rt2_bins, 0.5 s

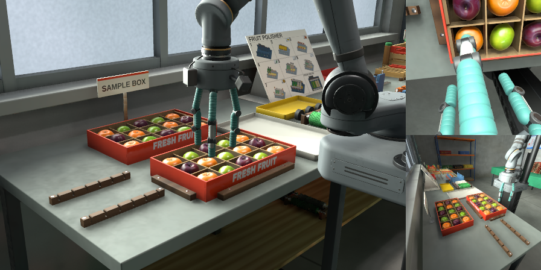R 352 286 128, 0 0 -100, 61 -80 0, 79. Base. Camera -337 1021 497, 66 -67 -33, -71 -71 1

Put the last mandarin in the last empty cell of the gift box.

0 96 128 160 128 128 128 96 128 128 128
